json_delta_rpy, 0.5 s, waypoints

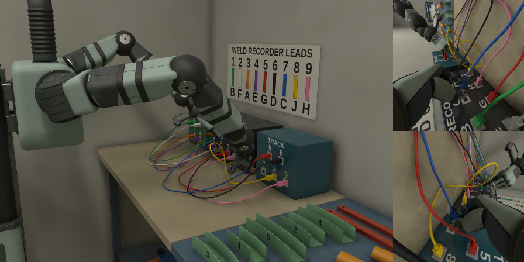R 632 -188 57, 64 0 -77, 0 100 0, 3, tips 13 28 104, 13 50 105, 6 38 53, -8 36 47. L 632 13 118, 64 1 -77, -2 100 0, 3, tips 13 -27 104, 14 -48 105, 6 -38 53, -8 -36 47. Base. Camera -25 -1122 466, 43 87 -24, 90 -44 0

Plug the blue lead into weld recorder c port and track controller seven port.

{"right": {"position": {"x": 12.4, "y": 0.4, "z": -10.5}, "rotation": {"roll": 0.0, "pitch": -0.2, "yaw": -0.1}, "grip": 0.00, "thumb": {"thumb_x": 1.4, "thumb_y": 13.9, "thumb_z": -4.4}, "index": {"index_x": 2.9, "index_y": -15.0, "index_z": -6.0}, "middle": {"middle_x": 0.0, "middle_y": 0.0, "middle_z": -0.1}, "ring": {"ring_x": 0.0, "ring_y": 0.0, "ring_z": -0.1}}, "left": {"position": {"x": 11.0, "y": 1.0, "z": -9.7}, "rotation": {"roll": -0.2, "pitch": -0.1, "yaw": -0.7}, "grip": 0.00, "thumb": {"thumb_x": 2.8, "thumb_y": -14.0, "thumb_z": -5.0}, "index": {"index_x": 2.1, "index_y": 13.2, "index_z": -5.6}, "middle": {"middle_x": 0.0, "middle_y": 0.0, "middle_z": -0.1}, "ring": {"ring_x": 0.0, "ring_y": -0.7, "ring_z": -0.8}}}
